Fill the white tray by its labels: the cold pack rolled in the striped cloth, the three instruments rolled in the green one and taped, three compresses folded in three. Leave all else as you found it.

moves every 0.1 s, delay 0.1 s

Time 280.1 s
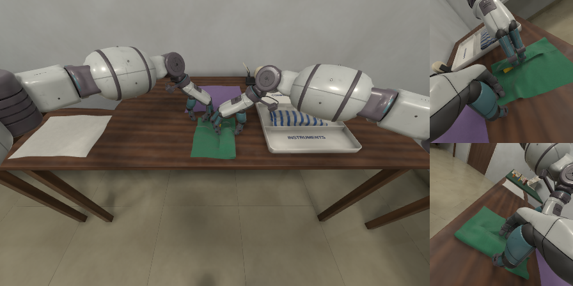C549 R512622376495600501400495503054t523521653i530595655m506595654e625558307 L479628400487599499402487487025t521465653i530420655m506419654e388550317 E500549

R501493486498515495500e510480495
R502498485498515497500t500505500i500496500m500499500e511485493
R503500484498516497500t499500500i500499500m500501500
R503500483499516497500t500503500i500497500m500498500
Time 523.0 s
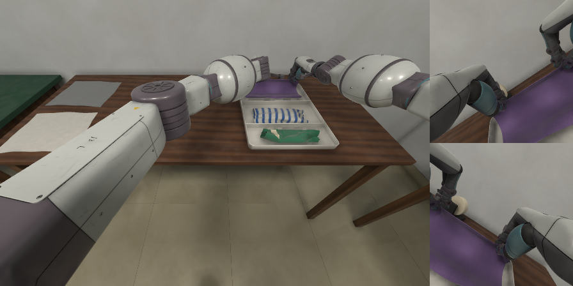C549 R602610465495587549491450586000t521545653i530560654m506559654e627551306 L551610463505587549491550414000t521453653i530438655m506442653e468562329 E500549

R500507497 L500507497502500500500e495502500
R501509495502500501500 L500509495
R501510494 L500509494502500500500
R501511492502500500500t502513496 L499510493
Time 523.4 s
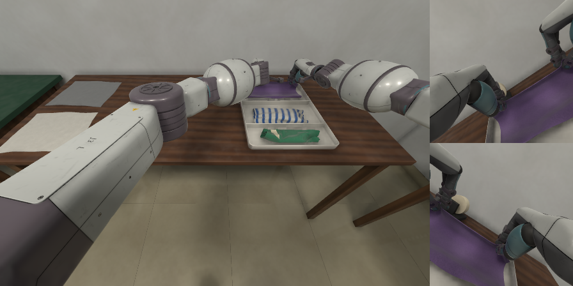C549 R602612463495586551491449586000t521545653i530560654m506559654e629555305 L551612462505586551491551415000t521453653i530438655m506442653e466563329 E500549

R499509492502500500500t502512497 L500509492502500500500
R500510490502500500500t502514496i499491497 L500509491
R500508490t502512496i499493497 L500509490501500500500
R500509490502500500500 L499509490501500499500
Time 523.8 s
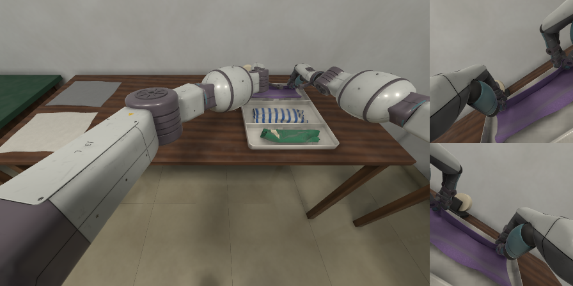C549 R602616460495585553491447584000t521546653i530561654m506559654e632562300 L551616459505584553491554416000t521453653i530438655m506442653e463566329 E500549

R499508490i500492497 L500508489502500500500
R500509489502500501500i500491497 L500508489502500500500
R500506490502499501500t502511497i500492497 L500508489502500500500
R501508489502499500500t502512497i499492497 L500508490502500500500e491504499
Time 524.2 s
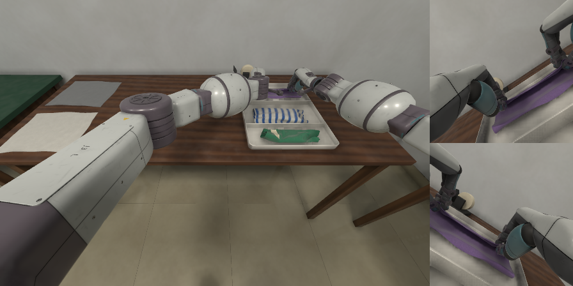C549 R602620455494583555491445583000t521545653i530560654m506559654e634569296 L551620454506583556492556417000t521453653i530438655m506442653e458570328 E500549

R500506490502500500500t502512497 L500507490502500500500
R500507490502500501500t502513496 L500505491502500500500
R500504492502500501500t502511496 L499505492
R501503495502500500500 L500503495501500500500
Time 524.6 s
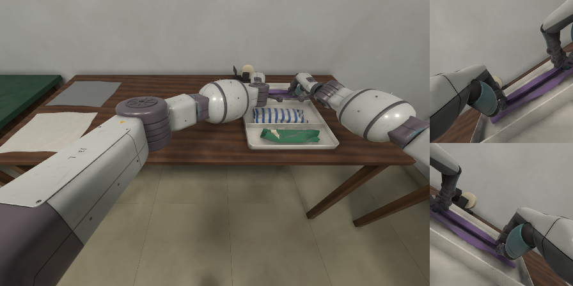C549 R602622452494582557491443581000t521545653i530560654m506559654e636575291 L551622450506581558492558419000t521453653i530438655m506442653e455572328 E500549

R500501497
L500501499
Rt502512497
hold
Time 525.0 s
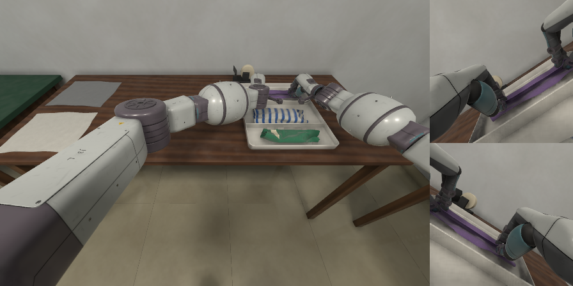C549 R602623450494581558491441580000t521545653i530560654m506559654e637578289 L551623449506581559492559420000t521453653i530438655m506442653e454573328 E500549

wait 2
R500500501 L501499501i500508497
R500499501t502510497i500496498m500500499 Lt501492498i500505498m500499500
R500498502t501504499i500505500m500507500 L500497501t501498500i500494501m500492501
R500497502t501505500i500507501 L500497501t500498501i500494501m500492501
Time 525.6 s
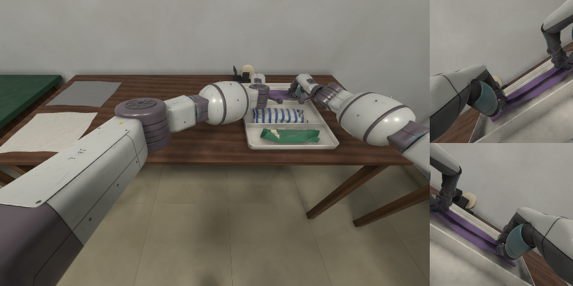C549 R602623451494581558491441580000t521545653i530560654m506559654e637578289 L551623449506581558492559420000t521452653i530437655m506441653e454573328 E500549

R499497501t501501500i500512502m500510501 L500497502t500503501i500492500m500489501
R499498500t502504500i500510501m500504501 L500498501t500501500i500498498m500495500
R500498499t502500499i500511498m500505500 L500497499t500504500i500497499m500495500
R500498498t501502499i501508499m500499500 L500498497t500501500i500500499m500499500
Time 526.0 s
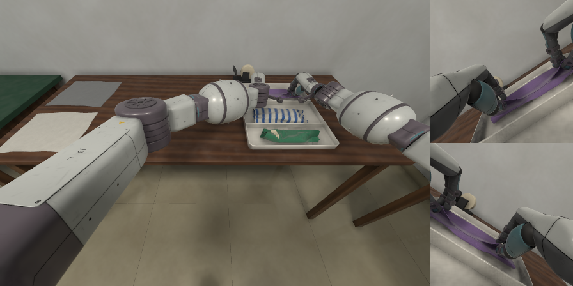C549 R602622451494581558491441580001t521546654i530567656m506569654e637577289 L551622450506581558492559419003t521453653i530430655m506430654e454572328 E500549

R500498496t500498500i500504499m500502500 L500498496t500504500i500497500m500497500
R500498494t500497500i500500501m500502500e505497496 L501498494t500502500i500498500m500499500
R500497492t500493500i500502500m500506500 L500497493t501505500i500495501m500495500
R499496491t500497500i500499500m500502500 L500497492t501502500i500498500m500498500
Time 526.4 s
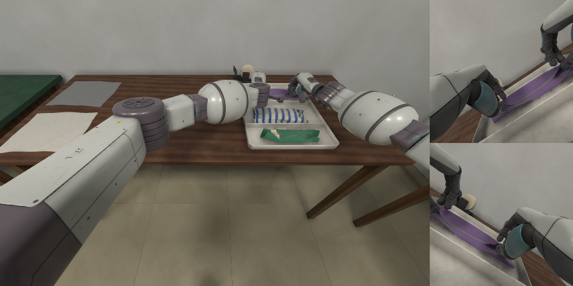C549 R602621450494581558491441580006t521546653i530573654m506570654e638577288 L551621448506581559492559420008t521456653i530428654m506428654e453572328 E500549

R499496492t500496500i500503500m500504500 L500495492t500504500i500496500m500496500
R500493493i500501500m500502500 L500493492t500501500i500499500m500499500e493495502
R500490494t500495500i500505500m500505500 L500489494t500504500i500496500m500496500e494492503
R499487494t500493500i500507500m500508500 L500487495t500507500i500493500m500493500e495492503
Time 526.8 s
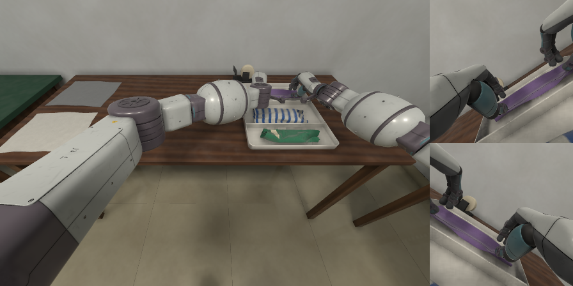C549 R602619447494581559491441580012t521541653i530574655m506574654e641576285 L551619445506581559492559420014t521459653i530425654m506425654e450572328 E500549

R499490497t500491500i500510500m500509500 L500491497t500509500i500491500m500491500
Ri500507500m500507500 Lt500507500
L500501500
hold
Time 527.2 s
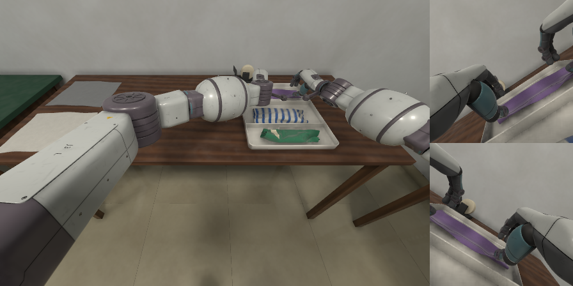C549 R602615445494581559491441580031t521532653i530584655m506584654e643574284 L551615443506581559492559420031t521468653i530416654m506416654e448569329 E500549

hold
hold
R500500499
R501500499
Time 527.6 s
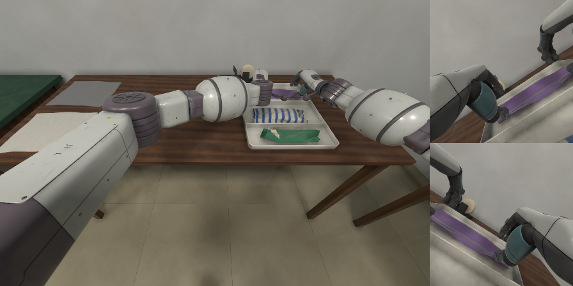C549 R602615445494581559491441580034t521531653i530585655m506585654e642574284 L551615443506581559492559420033t521469653i530415655m506415654e448569329 E500549

hold
hold
hold
R498492497498500500500 L498492497498500500500
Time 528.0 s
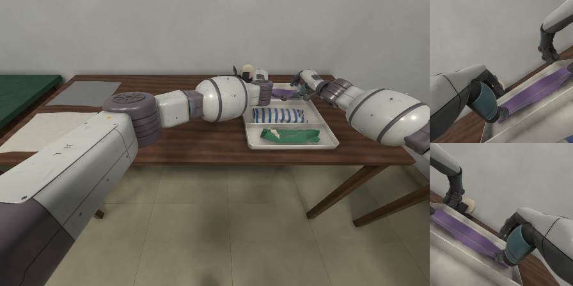C549 R602615445494581559491441580034t521531653i530585655m506585654e643574284 L551615443506581559492559420034t521469653i530415655m506415654e448569329 E500549

R495483493496500500500t500499500i500501500m500501500 L496483493497500500500t500501500i500499500m500499500
R491471487495500499500 L491471487495500500500
R487468482493500499500t500498500i500501500 L488468482493500501500e478477505
R483473478492500499500 L483473479492500501500t500501500m500499500e474477504
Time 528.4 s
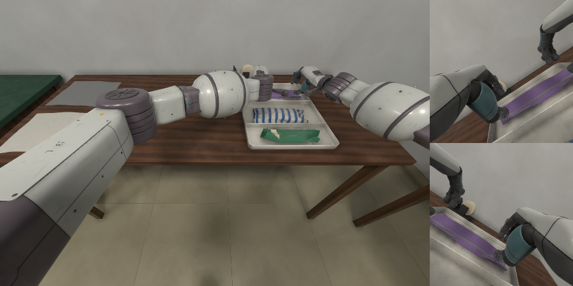C549 R601611443494583556491444582034t521531653i530585655m505586654e645568283 L550611441506582556492557418034t521469653i530415655m506414654e444566330 E500549

R479483476491500499500i500501500m500501500 L480483476491500501500t500501500i500499500
R474492475491500499500 L474492475491500501500
R469494474491499499500 L470494475491500501500t500501500
R466495473492499499500e502490501 L466495473491500501500e461490496
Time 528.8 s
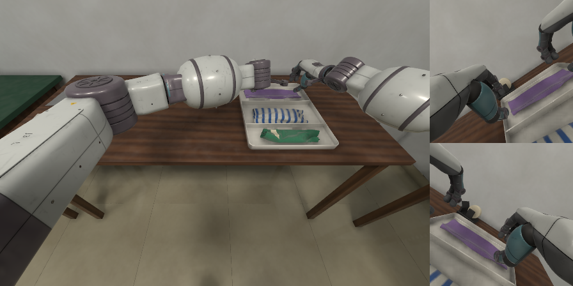C549 R592601432496589545491454588037t521529653i530587655m505587654e648560282 L542601431505589546492546412036t521470653i530414655m506413654e432560330 E500549

R463494472492500499500e500490503 L463494471491500501500t500501500m500499500e459488494
R461495471492500499500t500499500 L461495470491500501500e458490492
R459496470491500499500i500501500m500501500 L459497470491500501500t500501500i500499500e458493490
R458498470491500500500 L458499471491500502500e457493488
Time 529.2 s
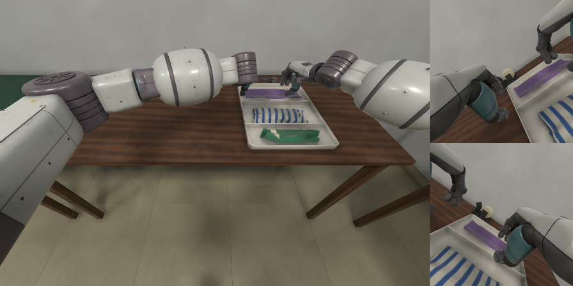C549 R579600421497593537490463592037t521529653i530587655m505587654e649557282 L529600420504593537491537408037t521471653i530413655m506413654e415556328 E500549

R457498471491500500500 L458498471491500502500e459492487
R458498471492500499500 L459498470491500501500t501501500e459493485
R459498470492499499500 L460499469491500501500e461493484
R461499469491499499500 L461500469491500501500e463493483
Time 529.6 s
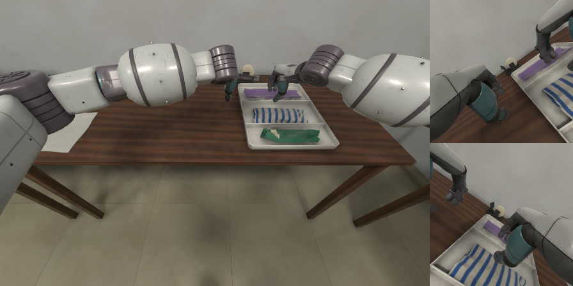C549 R560599407498597525490475596039t521529653i530588655m505588654e646556286 L510598406503597525490525404039t521471653i530412655m506412654e398554322 E500549

R463499470491500499500 L463500470491500501500e464493482
R464500470491500499500 L464501470491500501500
R464502470491500499500 L464502469490500501500
R465503470491500499500 L465503469490500501500
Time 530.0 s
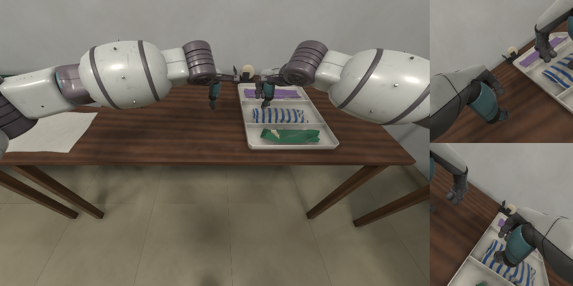C549 R547598395499599515489485598039t521529653i530588655m505588654e642555292 L497598394502599516490516402039t522472653i530412655m506412654e383552314 E500549

R465503470491500499500e484497518 L465503469490500502500e470494480
R466503469491500499500 L465504469490500502500e471493479
R466503469491500499500 L465504469491500501500e471494477
R466505469491500499500 L465506468491500501500e471496475
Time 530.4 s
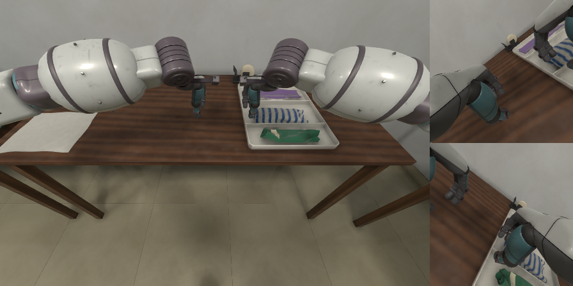C549 R531600380500600502489499599039t521529653i530588655m505588654e635555298 L481599379500600502490502401039t522472653i530412655m506412654e371550306 E500549

R466506469491500499500 L466506468490500501500e474497476
R469506470491500499500 L468506470491500501500e474497475
R473506472492500499500 L471507473492500501500
R478504479494500499500 L477505478493500501500
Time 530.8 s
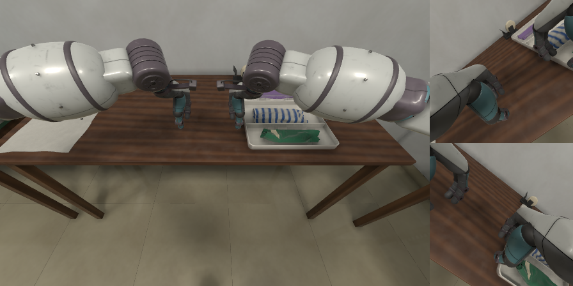C549 R517602367501599489490511599039t521529653i530588655m505588654e627555306 L467602365499599490490490401039t522472653i530412655m506412654e359549295 E500549

R484504485495499499500 L484504484495500501500
R492502493 L492502492
R498501497 L498502498498500500500
hold
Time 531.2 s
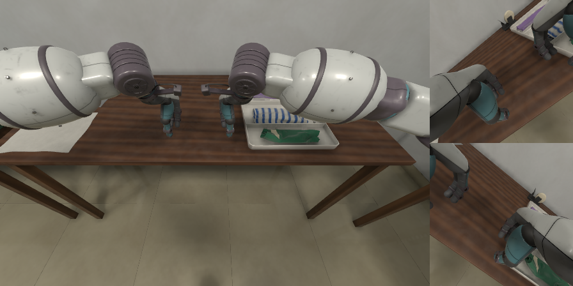C549 R510603360503598483489517598039t521529653i530588655m505588654e622556310 L460603358498599484490484402039t522472653i530412655m506412654e354548289 E500549

hold
hold
L499500500
R500500501
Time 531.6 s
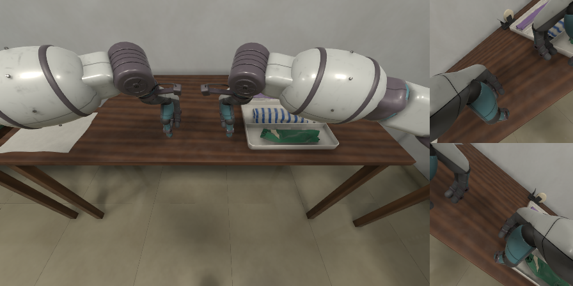C549 R510603360502598483489517598039t521529653i530588655m505588654e622556310 L460604358499598482490482402039t522472653i530412655m506412654e354549289 E500549

R500501501 L499500500
hold
hold
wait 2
B500502500
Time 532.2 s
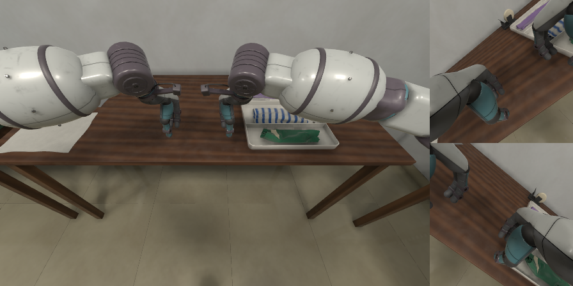C549 R510604360502598483489517598039t521529653i530588655m505588654e622557310 L460604358499598482490482402039t522472653i530412655m506412654e354549289 E500549

B500504500
L499500500 B500507500
B500509500
B500511500
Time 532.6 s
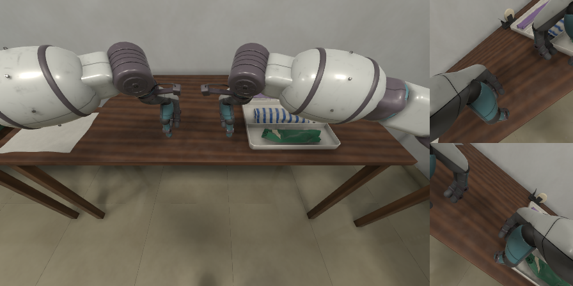C549 R510604360502598483489517598039t521529653i530588655m505588654e622557310 L459604358498598482490482402039t522472653i530412655m506412654e353549289 E500549

B500512500
B500515500
B500517499
B500519499
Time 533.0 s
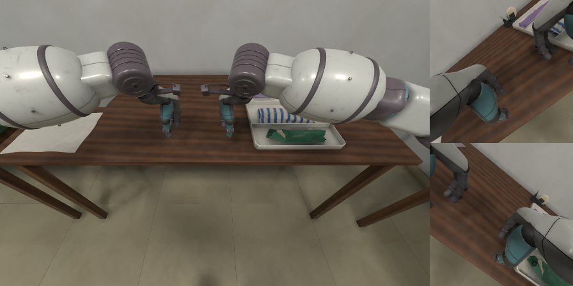C549 R510604360502598483489517598039t521529653i530588655m505588654e623557310 L459604358498598482490482402039t522472653i530412655m506412654e354548289 E500549

B500521500
B500523500
B500524500
B500526500
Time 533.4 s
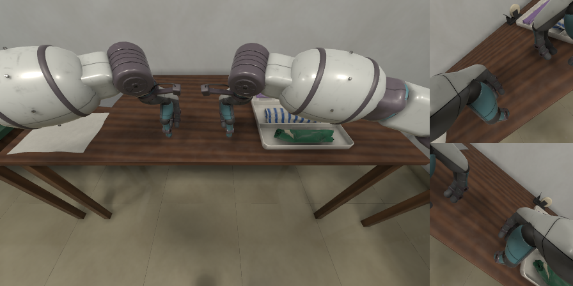C549 R510604360502598483489517598039t521529653i530588655m505588654e623557310 L459604358499598482490482402039t522472653i530412655m506412654e355548289 E500549

B500528500
B500530500
B501532500
B501533500
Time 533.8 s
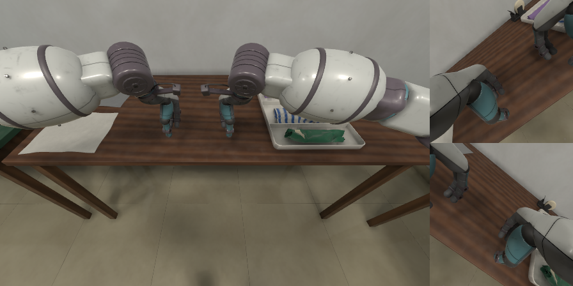C549 R510604360502598483489517598039t521529653i530588655m505588654e622557310 L459604358499598482490482402039t522472653i530412655m506412654e353548289 E500549

B500534499
B500535499
B500537500
B500538500
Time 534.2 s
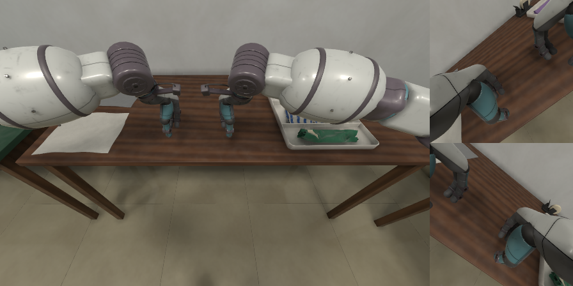C549 R510604360502598483489517598039t521529653i530588655m505588654e624557310 L459604358499598482490482402039t522472653i530412655m506412654e355549289 E500549

B500539500
B500540500
B500540500
B500541499
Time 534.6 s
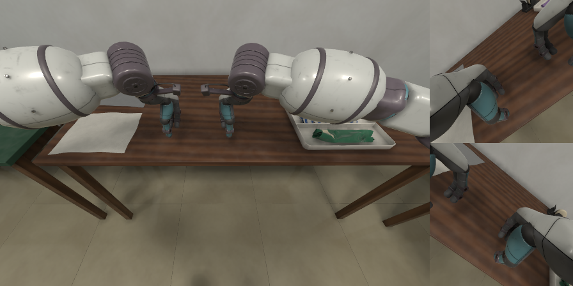C549 R510604360502598483489517598039t521529653i530588655m505588654e624557310 L459604358499598482490482402039t522472653i530412655m506412654e356548289 E500549

B500542499
B500542500
B500542500
B500543500
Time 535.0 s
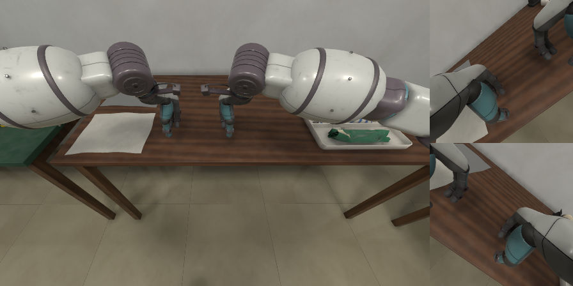C549 R510604360502598483489517598039t521529653i530588655m505588654e622557310 L459604358499598482490482402039t522472653i530412655m506412654e354548289 E500549

B500543499
B500543500
B500543500
B501543500
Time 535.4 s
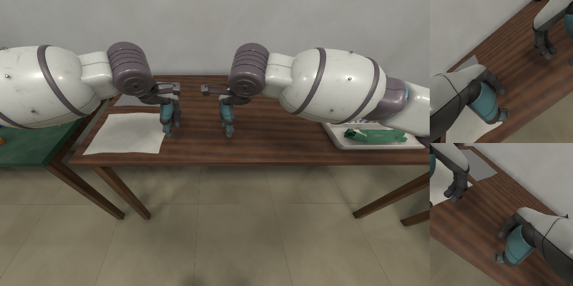C549 R510604360502598483489517598039t521529653i530588655m505588654e624557310 L459604358499598482490482402039t522472653i530412655m506412654e356548289 E500549

B501542499
B500542499
B500541500
B500541500
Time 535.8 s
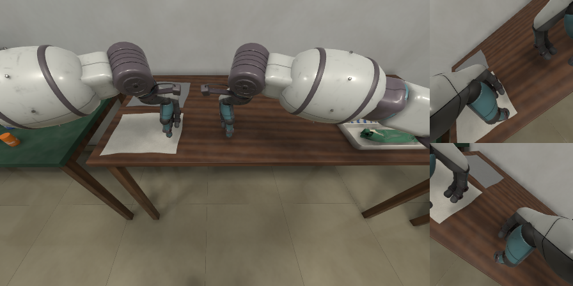C549 R510604360502598483489518598039t521529653i530588655m505588654e624557309 L459604358499598482490482402039t522472653i530412655m506412654e356548289 E500549

B500540500
B500539500
B500538500
B500537500
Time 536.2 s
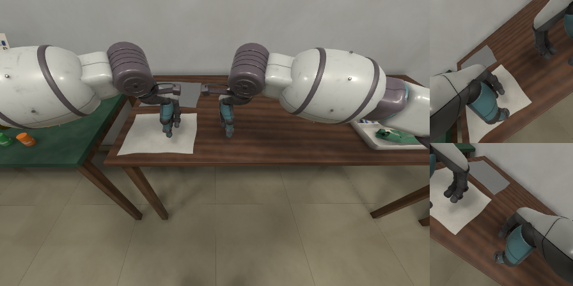C549 R510604360502598483489517598039t521529653i530588655m505588654e622557310 L460604358499598482490482402039t522472653i530412655m506412654e354548289 E500549

B500536499
B500534499
B500533500
B500532500
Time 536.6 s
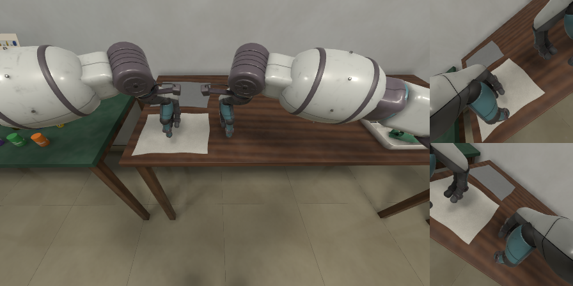C549 R510604360503598483489517598039t521529653i530588655m505588654e622557310 L460604358499598482490482402039t522472653i530412655m506412654e354549289 E500549

B500530500
B500528500
B500527500
B500525500
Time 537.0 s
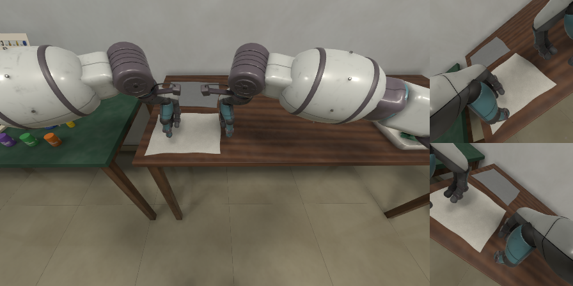C549 R510604360503598483489517598039t521529653i530588655m505588654e624557310 L460604358499598482490482402039t522472653i530412655m506412654e355548289 E500549

B500523499
B500521500
B500520500
B500518500
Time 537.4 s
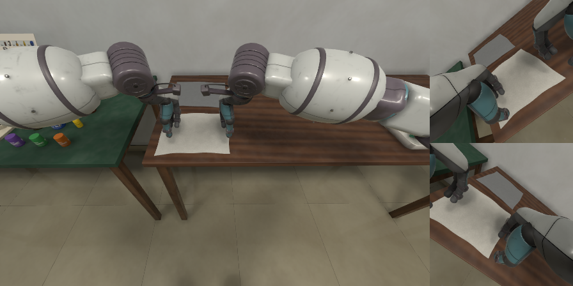C549 R510604360502598483489517598039t521529653i530588655m505588654e623557310 L460604358499598482490482402039t522472653i530412655m506412654e355548289 E500549

B500515500
B500513500
B500511500
B501509499
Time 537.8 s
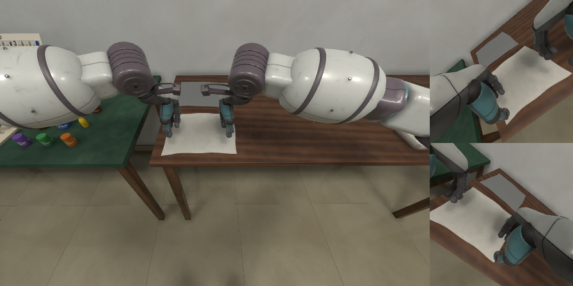C549 R510604360503598483489517598039t521529653i530588655m505588654e623557310 L460604358499598482490482402039t522472653i530412655m506412654e354548289 E500549

B501507500
B500505500
hold
hold
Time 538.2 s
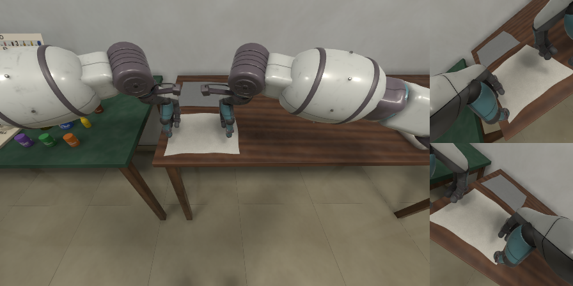C549 R510604360503598483489518598039t521529653i530588655m505588654e622557309 L460604358499598482490482402039t522472653i530412655m506412654e354548289 E500549

hold
hold
hold
hold
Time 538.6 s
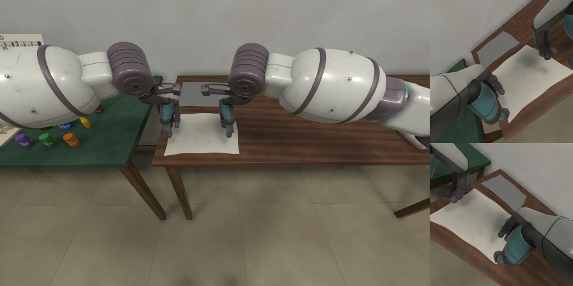C549 R510604360502598483489517598039t521529653i530588655m505588654e622557310 L459604358499598482490482402039t522472653i530412655m506412654e353548289 E500549

hold
hold
R500504499 L500504499
R500509498 L500509497
R501516497 L501515495
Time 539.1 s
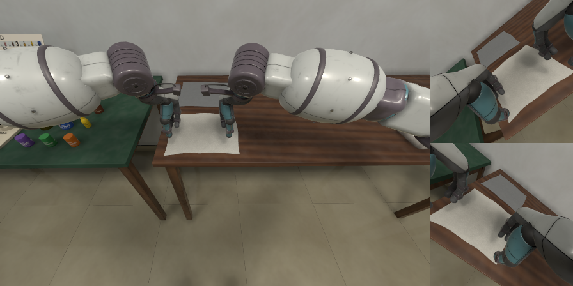C549 R510604360502598483489517598039t521529653i530588655m505588654e622557310 L459604358499598482490482402039t522472653i530412655m506412654e354549289 E500549

R501520496 L501519495
R502523495 L501523495
R501524496 L501525495
R501525497500500501500e503510495 L501525495500499500500e500509499
